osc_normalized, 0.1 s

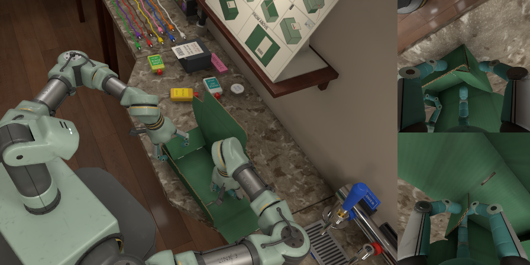R 503 -116 29, 16 0 -99, 4 100 0, 0, tips 0 -13 130, 2 3 133, -8 2 133. L 470 110 66, 32 -16 -93, 28 96 -6, 65, tips 0 40 141, 37 -21 141, -34 -20 141. Base. Camera -51 -444 1075, 48 41 -77, 71 -70 7

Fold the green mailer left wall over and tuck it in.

[0.000, -0.002, 0.000, 0.000, 0.000, 0.000, 0.81, 0.000, 0.000, 0.000, 0.000, 0.000, 0.000, 0.000, 0.000, 0.000, -0.004, -0.014, -0.027, 0.027, 0.026, -0.020, 0.13, 0.000, 0.000, 0.000, 0.000, 0.000, 0.000, 0.000, 0.000, 0.000, 0.000, 0.000, 0.000]
